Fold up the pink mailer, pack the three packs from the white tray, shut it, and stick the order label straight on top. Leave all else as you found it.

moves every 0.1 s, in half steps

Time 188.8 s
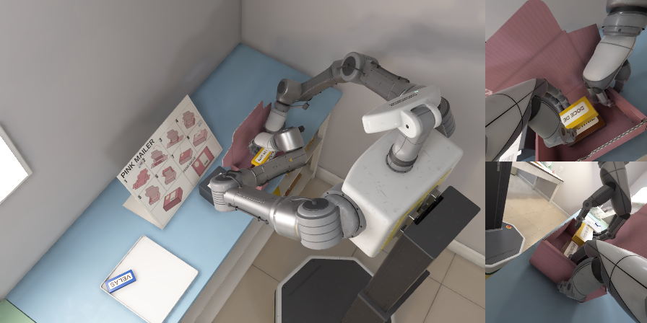C558 R538928541496600494451493413004t516537634i525558635m507557635r489556632e605820542 L526912516500600499582500443039t514478634i525423635m506422635r488423632e494838432

Rt494519493 L495568503t500474493r501504499e527524501
Rt494519493 L496556501t500474493e524518504
Rt494519493 L497538499t500474493e517512504
Rt494519493 L501528497t500474493
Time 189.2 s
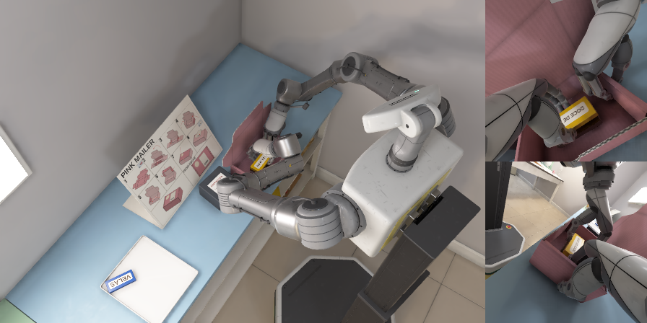C558 R538928541496600494451493413004t516537634i525558635m507557635r489556632e605820541 L525923517500600500582500443039t514478634i525423635m507422635r489422631e499842432

Rt494519493 L501520497t500474493
Rt494519493 L501512497t500474493
Rt494519493 L501504497t500474493
Rt494520493 Lt500474493
Rt494520493 Lt500474493
Rt494520493 Lt500476494i499513497
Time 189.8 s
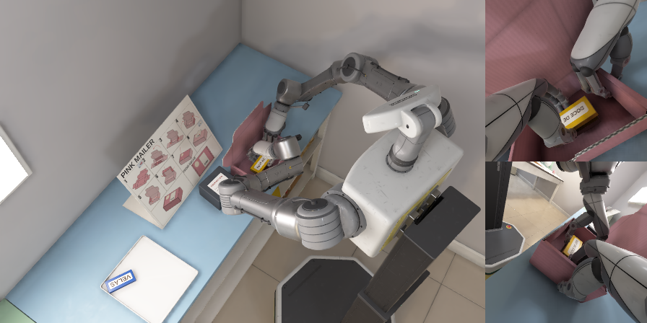C558 R538928541496600494451493413005t516537634i525558635m507557635r489556632e604820541 L525925517500600500582500443041t514480634i525422635m507422635r489422632e500844432

Rt494520493 Lt500488498i499506499m500503499r500502500
Rt494520493 Lt500500501i500499500m500500501r500499500
Rt494520493 Lt500501500m500499500
Rt494520493 Li500499500m500499500r500499500
Rt494520493 Lt500500499i500499500m500498500r500499500
Rt494520493 Li500498500m500497501r500498500
Rt494520493 Lt499504500i500495500m500493501r500494500
Rt494520493 Lt499505500i500494500m500490501r500492500
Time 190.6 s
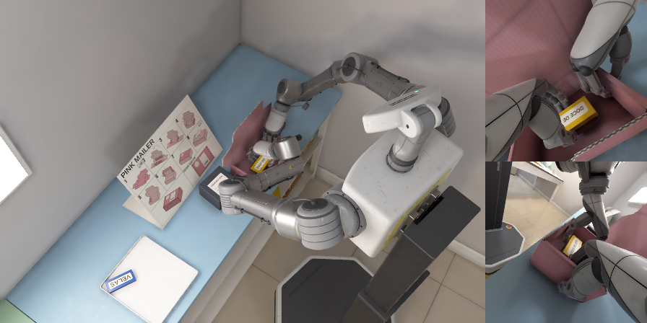C558 R538928541496600494451493413004t516537634i525558635m507557635r489556632e604820541 L525925517500600500582500443048t513483634i525418635m506420634r489417632e500844432

Rt494520493 Li500495500m500488501r500494500
Rt494520493 Lt500501500m500492501
Rt494520493 Lm500500501
Rt494520493 Lt500499500m500503500
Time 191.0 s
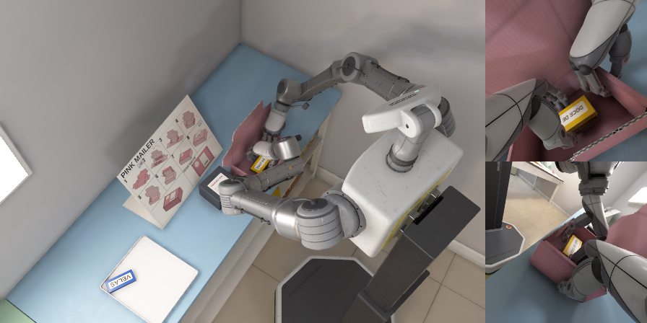C558 R538928541496600494451493413004t516537634i525558635m507557635r489556632e605820541 L525926517500600500582500443056t513485634i525414635m506411636r489413632e500844432

Rt494520493
Rt494520493
Rt494520493
Rt494520493 L499496498
Rt494519493
Rt494519493 L501494497
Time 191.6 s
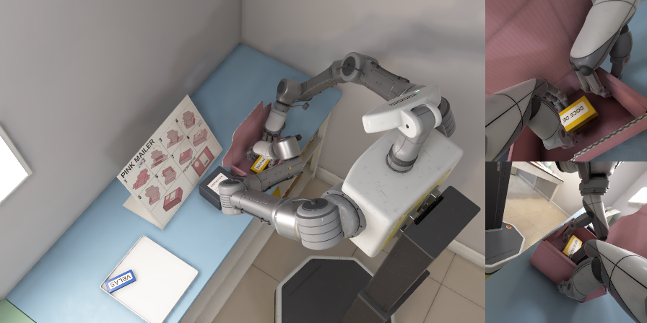C558 R538928541496600494451493413004t516537634i525558635m507557635r489556632e605820541 L525926517500600500582500443055t513485634i525414635m506413635r489413632e500844432

Rt494520493 L501486497
Rt494520493 L501470497
Rt494520493 L504452495
Rt494519493 L505440492e478476507
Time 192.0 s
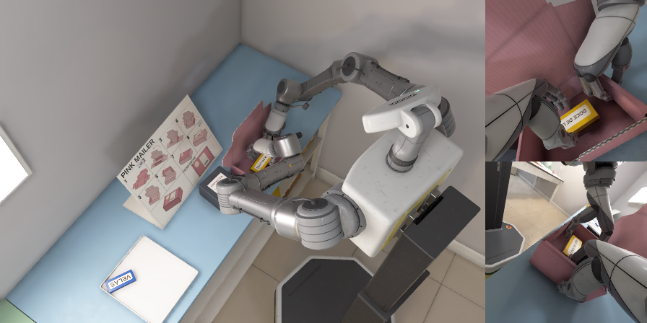C558 R538928541496600494451493413004t516537634i525558635m507557635r489556632e605820541 L526920517500600500582500443055t513485634i525414635m506413635r489413632e498842432

Rt494519493 L506430491498500501500e478470510
Rt494520493 L509426492e479470509
Rt494520493 L507442493e486478507
Rt494520493 L504472495
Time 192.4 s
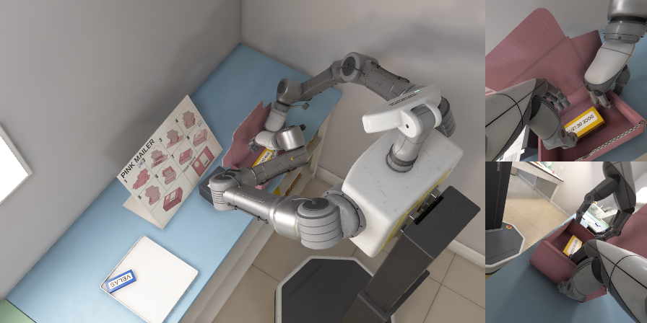C558 R538928541496600494451493413004t516537634i525558635m507557635r489556632e605820541 L527907515500600500582500443055t513485634i525414635m506413635r489413632e493837433

Rt494520493
Rt494519493
Rt494519493
Rt494519493
Rt494520493
Rt494520493 L499498496
Rt494520493
Rt494519493
Rt494519493
Rt494520493
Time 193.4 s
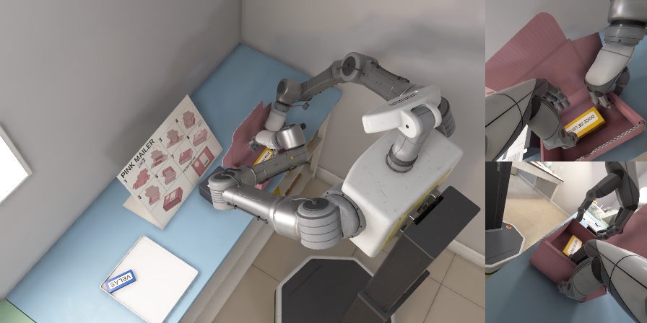C558 R538928541496600494451493413004t516537634i525558635m507557635r489556632e605820542 L527906515500600500582500443055t513485634i525414635m506413635r489413632e493837433

Rt494520493 L494498487t500501500i500498500m500499500r500499500
Rt494520493 L475492454500504500500
Rt494519493 L454488422500506500500i500499500e439488432
Rt494519493 L445488405502508499500e429480417
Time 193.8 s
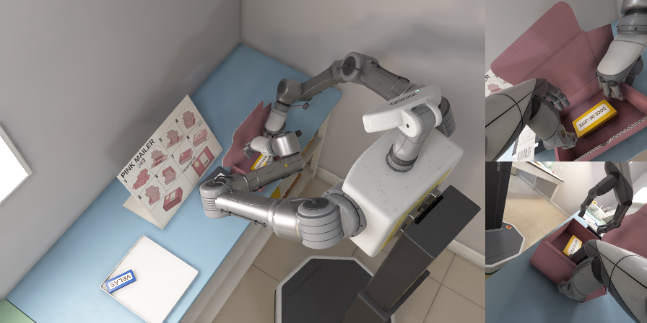C558 R538928541496600494451493413004t516537634i525558635m507557635r489556632e605820541 L521904505500600500581500441057t513486634i525413635m506413635r489412632e487836425

Rt494520493 L446488402500510500500e432476413
Rt494520493 L446488402500510500500e437474410
Rt494520493 L445488405499510498500e442468407
Rt494519493 L443490406497508499500e447464403
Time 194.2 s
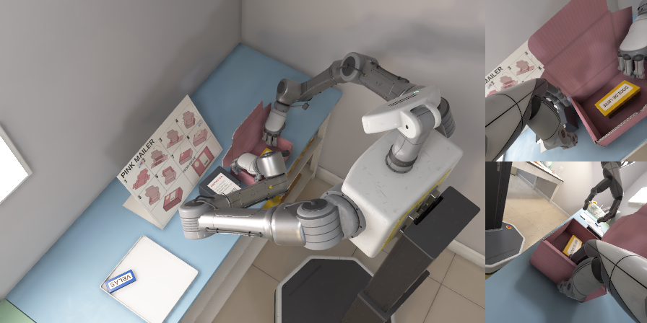C558 R538928541496600494451493413004t516537634i525558635m507557635r489556632e605820542 L509902485500600500576500435057t513486634i525413635m506413635r489412632e473830406

Rt494519493m499496498 L442490407497508499500e453460402
Rt494519493 L437490410500508500500e459454400
Rt494520493 L432492413500508500500e465450399
Rt494520493 L428494418500508500500e472444402
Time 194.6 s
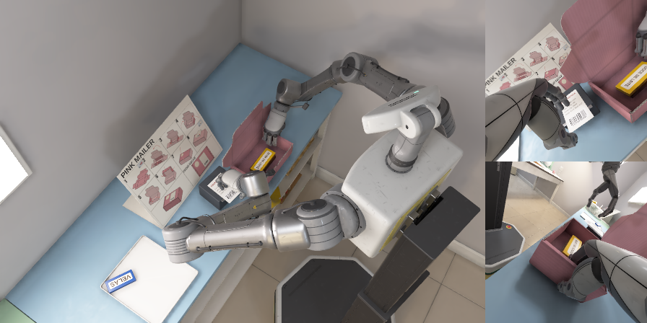C558 R538928541496600494451493413004t516537634i525558635m507557635r489556632e605820541 L496900467500600500572500431057t513486634i525413635m506413635r489412632e464821385

Rt494520493 L422496424500508500500e477440405
Rt494520493 L418496429499508498500
Rt494519493 L416498433499508498500
Rt494519493 L414498434500506500500
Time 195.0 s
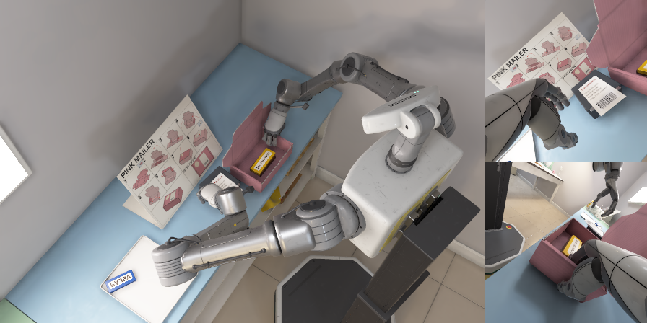C558 R537928540496600494451493413004t516537634i525558635m507557635r489556632e604820541 L478900452500600500568500427057t513486634i525413635m506413635r489412632e461809365

Rt494519493 L414498434500506500500e500444431
Rt494520493 L414498434500506500500e502444441
Rt494520493 L412498435500508500500
Rt494520493 L414498434500508500500
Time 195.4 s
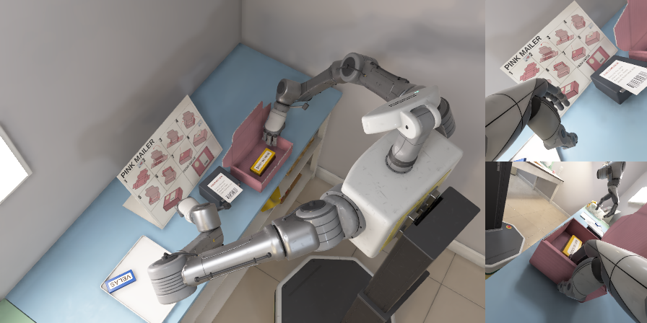C558 R537928540496600494451493413004t516537634i525558635m507557635r489556632e604820541 L460900439500600500564499423057t513486634i525413635m506413635r489412632e462798351

Rt494519493 L414496434501506502500
Rt494519493 L415498436501506502500
Rt494520493 L415498436500506500500e509474470
Rt494520493 L415498436500506500500
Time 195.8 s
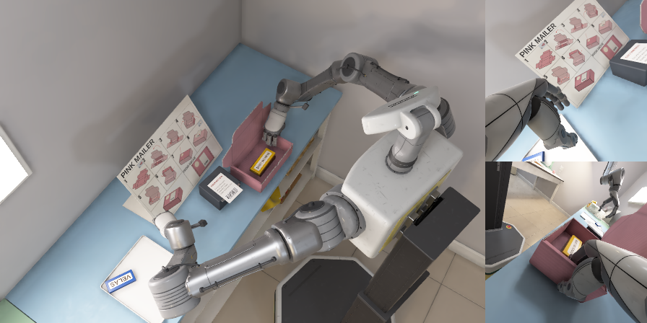C558 R537928540496600494451493413004t516537634i525558635m507557635r489556632e604820541 L442900425500600500560500420057t513486634i525413635m506413635r489412632e465792341

Rt494520493 L414496437500506500500
Rt494519493 L414498434500508500500
Rt494519493 L417498435501508502500
Rt494519493 L416500433501506502500
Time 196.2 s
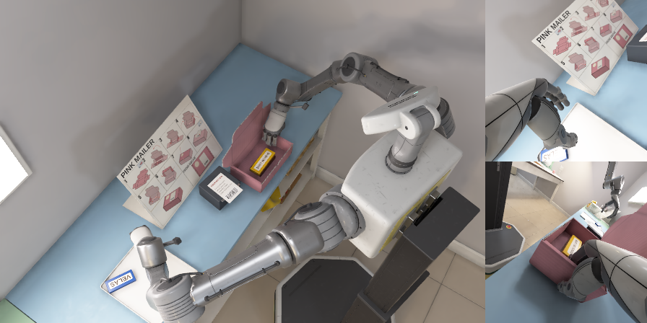C558 R537928540496600494451493413004t516537634i525558635m507557635r489556632e605820542 L423900412500600500555500417057t513486634i525413635m506412635r489412632e468791335

Rt494520493 L417506435500506500500
Rt494520493 L420518433500506500500
Rt494519493 L425528432501506502500
Rt494519493 L432540432501506502500
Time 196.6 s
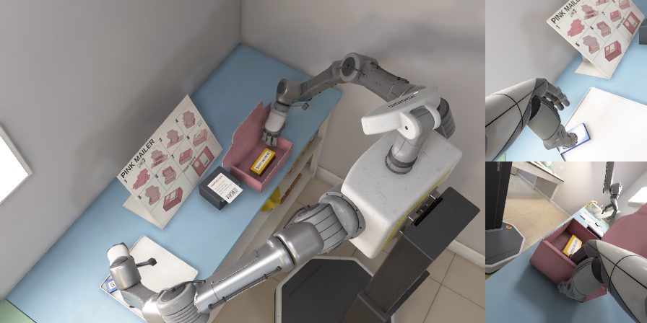C558 R537928540496600494451493413004t516537634i525558635m507557635r489556632e605820542 L406905398501600500551500414057t513486634i525413635m506412635r489412632e470799332

Rt494519493 L442542440499506503500
Rt494519493 L469528463
Rt494520493 L491508487
Rt494520493
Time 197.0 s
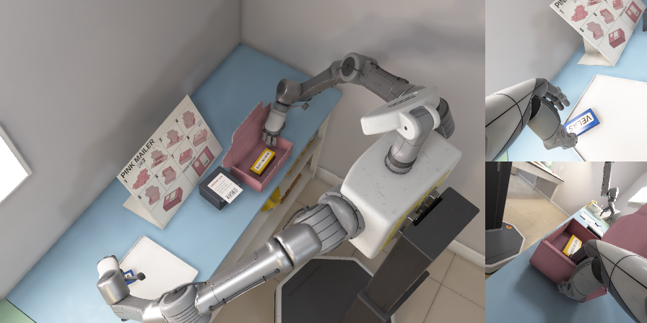C558 R537928540497600494451493413004t516537634i525558635m507557635r489556632e605820542 L400910391500600500549500413057t513486634i525413635m506412635r489412632e471807335

Rt494519493
Rt494519493 L503496501500500500500
Rt494519493 L503498501t500499500
Rt494519493 L501516504t500497500i500502500m500501500r500501500
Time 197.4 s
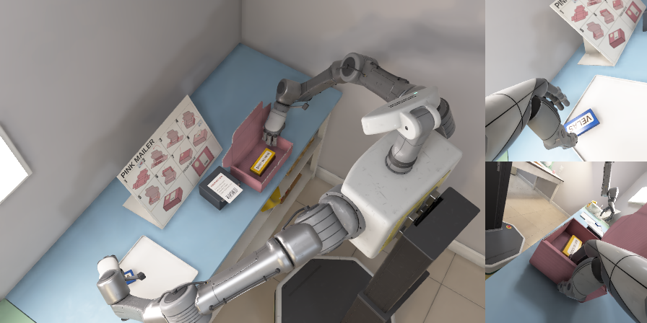C558 R537928540496600494451493413004t516537634i525558635m507557635r489556632e605820542 L400910391500600500549500413056t513485634i525413635m506413635r489412632e471807335

Rt494519493 L499544510500502500500t500492500i500504500m500502500
Rt494519493 L497560514t500499500i500501500m500501500
Rt494519493 L497560514498502501500t500502500
Rt494519493 L498548508
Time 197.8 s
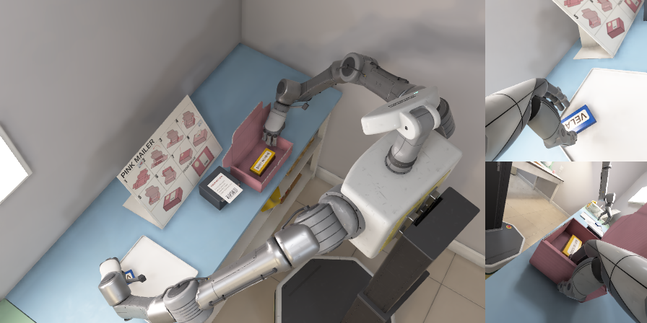C558 R537928540497600494451493413004t516537634i525558635m507557635r489556632e605820542 L399923394501600500548500412053t513483634i525414635m506414635r489413632e471818342

Rt494519493 L502534503
Rt494519493 L503522501
Rt494519493m500497499 L504520499
Rt494519493 L504514499
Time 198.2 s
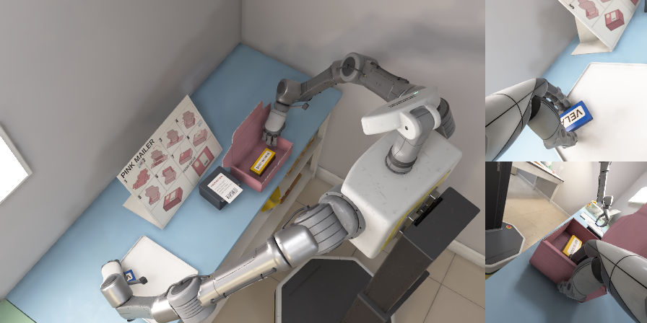C558 R537928540496600494451493413004t516537634i525558635m507557635r489556632e605820542 L399928394500600500548500412054t513484634i525414635m506414635r489413632e472825346

Rt494519493 L503506501
Rt494519493
Rt494519493
Rt494519493
Rt494519493
Rt494519493 L504496499
Rt494519493 L506496501
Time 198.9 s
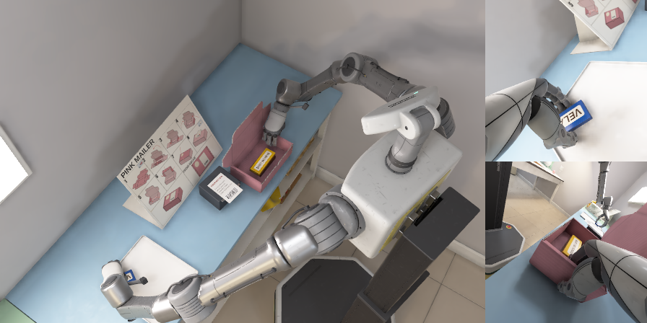C558 R537928540496600494451493413005t516537634i525558635m507557636r489556632e605820542 L399929394500600500548500412054t513484634i525414635m506414635r489413632e473826346

Rt494519493m499496498
Rt494519493 L504496499
Rt494519493
Rt494519493
Rt494519493 Lt500498500i500502500m500502500r500502500
Rt494519493 Lt501495500i500505500m500505500r500505500
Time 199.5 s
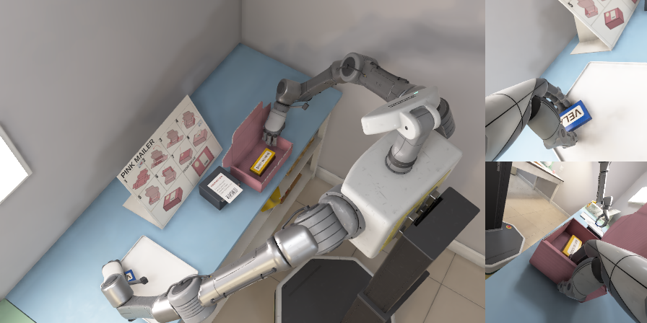C558 R537928540496600494451493413004t516537634i525558635m506557635r489556632e605820542 L399929394500600500548500412053t513484634i525414635m506414635r489414632e473826346

Rt494519493 Lm500505500r500505500
Rt494519493 Lt501496500i500505500m500505500r500505500
Rt494519493 Lt501496500i500505500m500505500r500505500
Rt494519493 Li500505500m500505500r500506500
